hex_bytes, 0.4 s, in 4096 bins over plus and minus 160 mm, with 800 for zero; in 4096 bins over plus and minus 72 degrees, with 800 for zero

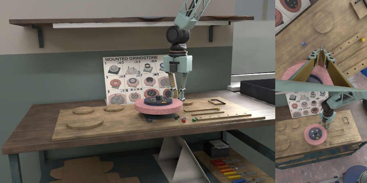R 190 337 1238, 0 100 0, 85 0 -53, 12. Base. Camera 381, -1 21 98, 100 3 0

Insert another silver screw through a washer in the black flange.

7FC803458800800800FFE800800800
